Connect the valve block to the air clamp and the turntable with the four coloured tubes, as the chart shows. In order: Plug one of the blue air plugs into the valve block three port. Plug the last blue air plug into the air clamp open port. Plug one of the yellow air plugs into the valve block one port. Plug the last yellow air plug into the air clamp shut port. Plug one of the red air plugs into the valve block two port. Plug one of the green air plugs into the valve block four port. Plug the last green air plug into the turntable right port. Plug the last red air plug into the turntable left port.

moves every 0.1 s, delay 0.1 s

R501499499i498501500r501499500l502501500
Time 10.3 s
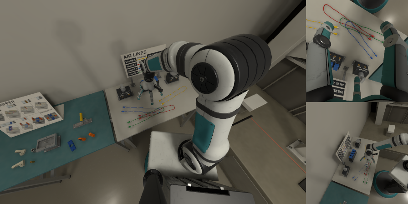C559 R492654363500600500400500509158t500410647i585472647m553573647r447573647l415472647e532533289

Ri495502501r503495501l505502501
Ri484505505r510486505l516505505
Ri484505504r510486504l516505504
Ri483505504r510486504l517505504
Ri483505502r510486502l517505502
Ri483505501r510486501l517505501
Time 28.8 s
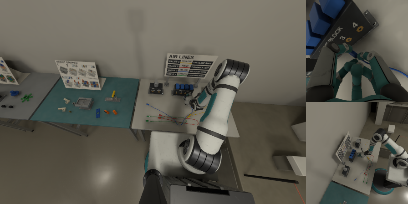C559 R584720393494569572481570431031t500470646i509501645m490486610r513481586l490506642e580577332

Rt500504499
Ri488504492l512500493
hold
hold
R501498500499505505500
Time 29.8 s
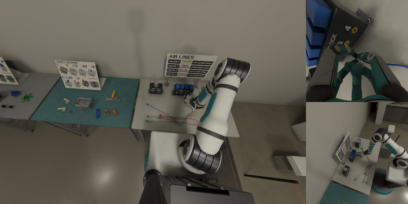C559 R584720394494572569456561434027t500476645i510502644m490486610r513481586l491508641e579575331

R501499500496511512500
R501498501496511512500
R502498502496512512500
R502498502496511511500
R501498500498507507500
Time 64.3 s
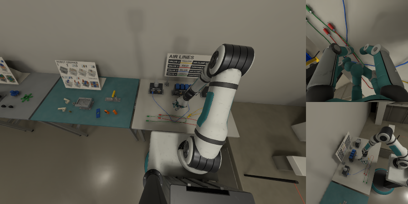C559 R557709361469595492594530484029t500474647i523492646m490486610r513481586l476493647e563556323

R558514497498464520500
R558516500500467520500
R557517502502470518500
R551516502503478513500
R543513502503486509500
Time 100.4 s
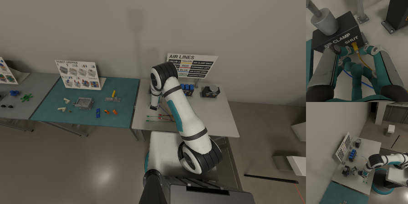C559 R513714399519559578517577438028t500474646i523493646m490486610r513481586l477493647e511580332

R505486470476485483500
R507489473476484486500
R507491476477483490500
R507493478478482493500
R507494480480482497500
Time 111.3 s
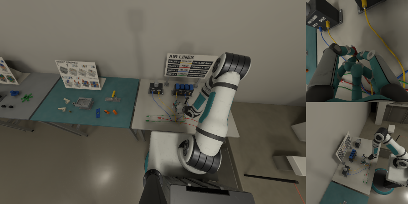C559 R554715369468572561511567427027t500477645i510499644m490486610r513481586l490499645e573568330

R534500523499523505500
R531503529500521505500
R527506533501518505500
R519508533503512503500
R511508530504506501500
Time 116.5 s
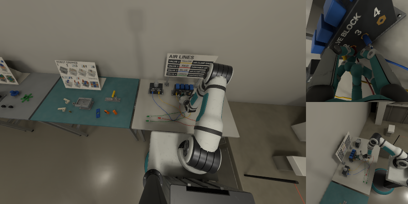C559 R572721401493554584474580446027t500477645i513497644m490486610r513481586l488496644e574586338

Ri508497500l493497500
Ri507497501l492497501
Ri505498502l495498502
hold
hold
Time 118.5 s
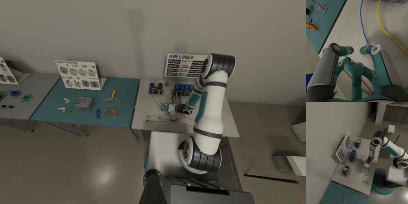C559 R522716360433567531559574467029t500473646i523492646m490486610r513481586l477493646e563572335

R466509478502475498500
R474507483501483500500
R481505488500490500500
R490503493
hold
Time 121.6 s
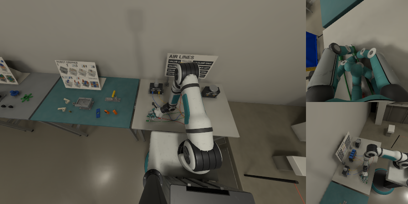C559 R493732350428569493569572506029t500473646i511496644m490486610r513481586l490497644e539588343

Rt500502499i489504495l511503494
Rt500503498
Rl512503493
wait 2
Ri487504491l513503492
Ri486504491l514503491
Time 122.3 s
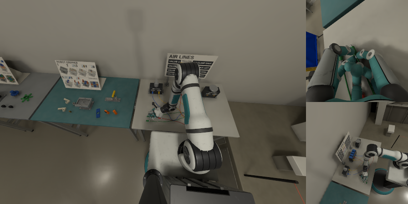C559 R493732351428569493569572507027t500477644i510497645m490486610r513481586l490498645e539587343

hold
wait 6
R501491499501500500500
R502481500501501500500
R510472506501506500500
R520470512501512500500
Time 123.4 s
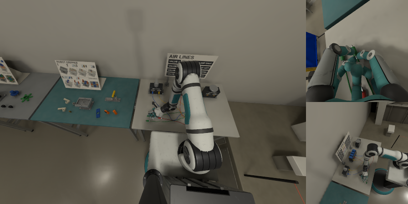C559 R493729350428569494569572507027t500477644i510499645m490486610r513481586l490499644e540584342

R531475520500518500500
R538482525499522500500
R542488526499524499500
R542491525499525499500
R542494521498526500500
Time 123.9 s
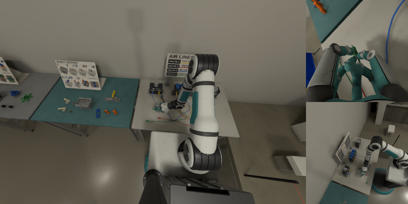C559 R510717363431570518568572483027t500477644i510499645m490486610r513481586l490499644e552572336

R543495519497526500500
R544496515497525500500
R545497512497525500500
R546498510497525500500
R546499508497525501500
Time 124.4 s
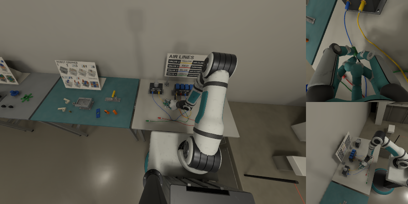C559 R534715373446571544551570450027t500477644i510500645m490486610r513481586l490499644e565569333

R547499507497526501500
R548500506497526500500
R549501504498525500500
R550501504499524501500
R551502505499523501500
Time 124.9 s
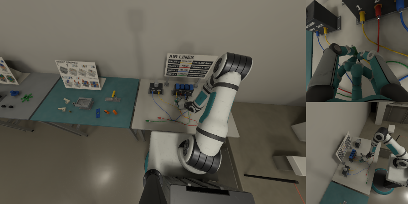C559 R560715378470573561520567429027t500477644i510500645m490486610r513481586l490499644e575568329

R551502506500523500500
R550503509501521499500
R547504512502517499500
R537505518503512499500
R526506523503507498500
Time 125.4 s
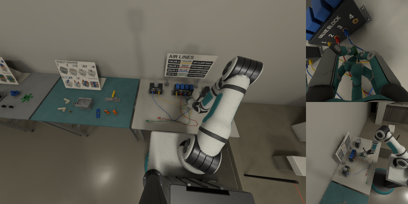C559 R588717383494573569490568427027t500477644i510501645m490486610r513481586l490498644e584570326

R514506523503503498500
R506506519503500498500
R501503511
hold
hold
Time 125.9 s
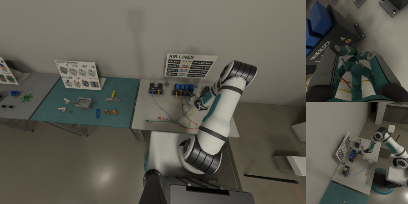C559 R596720393500569572488571431027t500477644i510501645m490486610r513481586l490498644e586577329

hold
R501498503501495500500
R501497508501492500500
R501498508501494500500
R500499506
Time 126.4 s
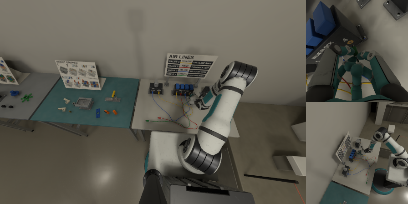C559 R596719395496569573492572431027t500477644i510501645m490486610r513481586l490498644e587577329

R498502504
R498503503
R498504502
R498503502
R499500503502500500500
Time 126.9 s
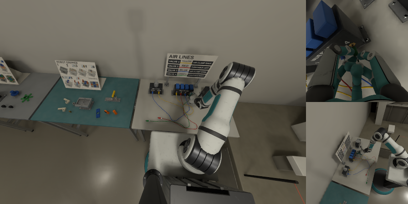C559 R595721398494568573494572431027t500477644i510501645m490486610r513481586l491498644e586579330

R501497503504500500500
R502498504508501500500
R502499505512501500500
R502498506511501500500
R503496507508501500500
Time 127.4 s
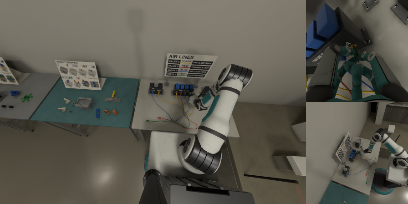C559 R595721399495561579493579439027t500477644i510505644m490486610r513481586l490501644e588583331

R503495508
R502496509
R502496510
R502496510i486493494l513495494
hold
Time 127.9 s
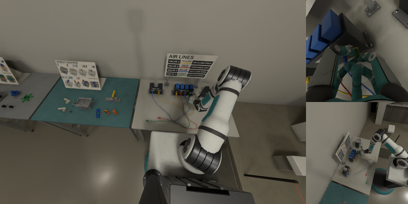C559 R595720401495556583492582444027t500477644i510508643m490486610r513481586l490505642e589585332

R502498506
Ri487492494
hold
hold
R501501502
R500503497
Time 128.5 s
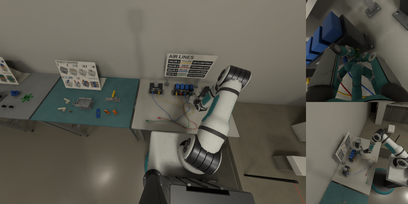C559 R596720402495556583492582444027t500477644i510508643m490486610r513481586l490504642e588585332

R499504494
R499502493
hold
R500499496i486500492
Ri486502491l512503492
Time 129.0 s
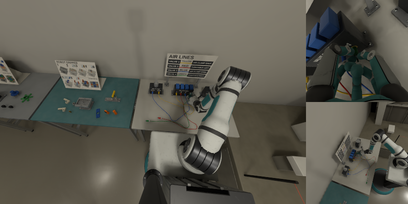C559 R595721399495555583493583445027t500477644i511500645m490486610r513481586l491496644e589586331

Rl512504492
Ri505498500l495498500
Ri507498500l493498500
Ri507497500
R500499499i506497500l493498500
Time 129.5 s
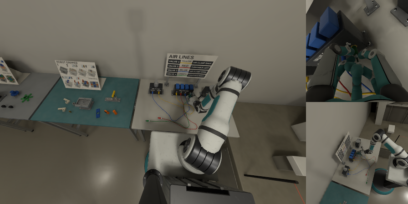C559 R595721399495555583492583445027t500477644i514499644m490486610r513481586l488495644e589586331

Ri507495501l492498500
Ri507495502l491498502
Ri505496502l494499503
hold
hold
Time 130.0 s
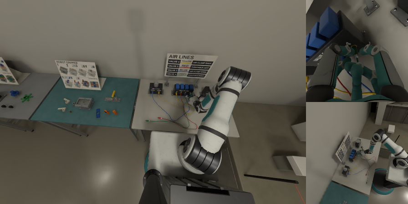C559 R595721399495555583492583445027t500477644i523493646m490486610r513481586l477492646e589586331

hold
R500491492
R498483483499501501500t500499501
R490479474497499501500t500498501
R479479469496495500500t500497502
R466484467495490500500
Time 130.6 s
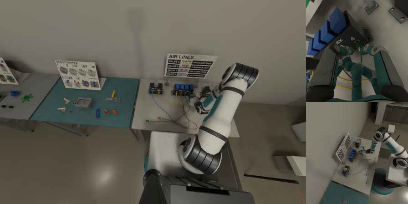C559 R592714391494557582493581442028t500475645i523493646m490486610r513481586l477492647e589579328

R456491467494485499500
R452496468495481498500
R450498470496479498500
R450500470496477498500
R449501471497475498500
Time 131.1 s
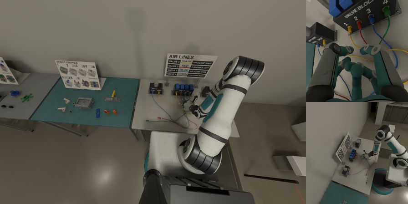C559 R567711374472565571514576436029t500473647i523493646m490486610r513481586l477492647e584569326

R449502471498473498500
R449504471499472498500
R450506471500471498500
R450507471500470498500
R450509471500470498500
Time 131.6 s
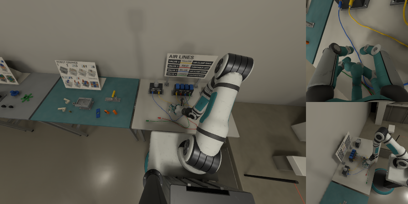C559 R539713358446569548548573450029t500473647i523493646m490486610r513481586l477492647e575568329

R450510472501470499500
R452509473502470499500
R455509474502472500500
R460508477502477500500
R466507481501482500500
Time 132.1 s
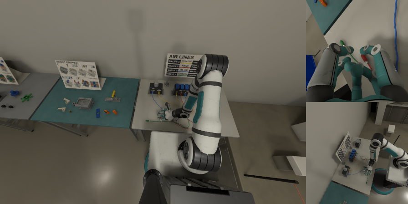C559 R513718343430570516568572483029t500473647i523493646m490486610r513481586l477492647e560573336

R474505485500487500500
R481504488500492501500
R490502493500496501500
R498500497
hold
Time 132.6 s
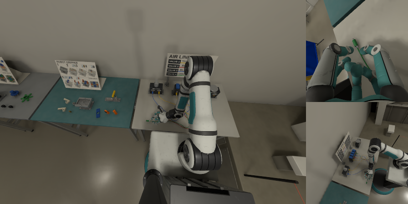C559 R502721337428569504569572496029t500473647i523493646m490486610r513481586l477492647e548576339

hold
R492505500
R484512500500501500500
R480518500
R481521500500502500500
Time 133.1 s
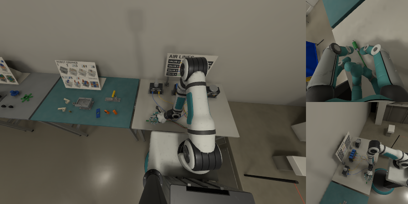C559 R498725337428569504569572495029t500473647i523493646m490486610r513481586l477492647e544578340

R485519500
R491515499
R497508499
hold
Rl500501500
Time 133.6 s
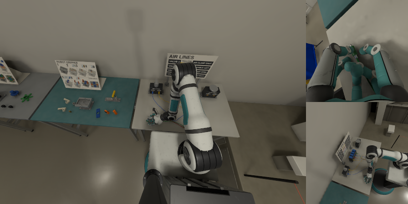C559 R492733338428569505569572494029t500473647i523492646m490486610r513481586l477492647e536588343

Ri501502501l500502500
Rl500503500
R500497499i501503502
R500496499l500504500
R500498499i501503501l500501500
R501501499i500500499l500499500
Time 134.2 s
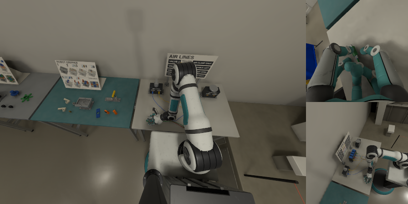C559 R492732338428569506569572494029t500473647i524494648m490486610r513481586l477495647e536587343

Ri499498498l500498500
Ri501497498l500498500
Ri500498498l500498500
R501499499i493502500
Ri493503500l507502500
Ri493503500l509503499
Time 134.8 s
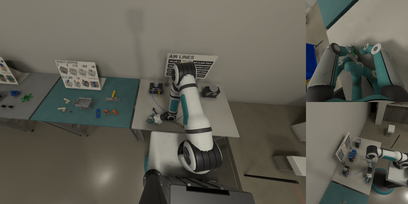C559 R492732338428569506569572494029t500473647i523491646m490486610r513481586l477492647e536587343

Ri490504497l509504498
Ri491505497l511505496
Ri491505496l511506494
Rt500501500i491506496l511506494
Rt500502499i490506495l512506493
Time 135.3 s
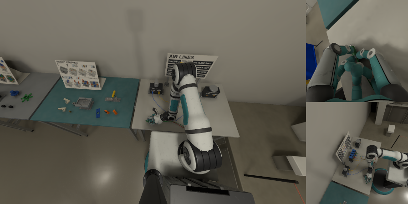C559 R492732338428569506569572494029t500473647i510496644m490486610r513481586l489496644e536587343

Rt500503498i490506494l512506492
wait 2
Rl512504492
hold
Ri488505492l513504492
Ri487505491l513504491
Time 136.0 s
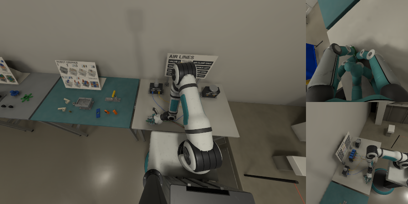C559 R492732338428569506569572494027t500477645i510498645m490486610r513481586l490498644e536587343

hold
hold
hold
Ri487504492
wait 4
R501490499501500500500
